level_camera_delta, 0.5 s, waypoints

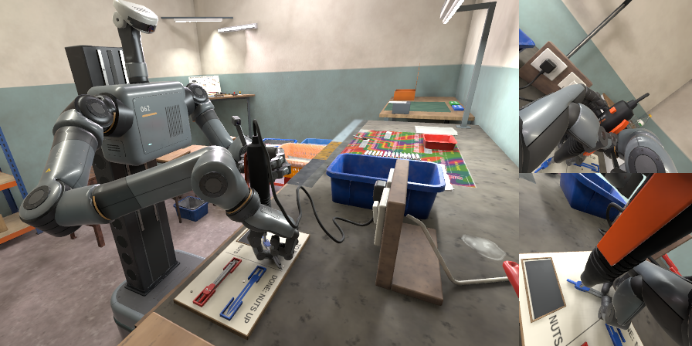R 17 358 434, -2 100 0, 99 2 12, 0, tips 17 34 108, 24 53 109, 6 45 63, -13 39 58. L -12 184 490, -30 -1 -95, -95 5 30, 40, tips 17 -19 124, 26 -76 125, 6 -76 125, -13 -38 59. Base. Camera 370, -2 37 93, 100 5 0

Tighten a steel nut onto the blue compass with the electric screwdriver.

R500500500500500500501t501508496i499492495m500500500r500501500 L500499500500500500485t503480496i499510498m500509498r500500500
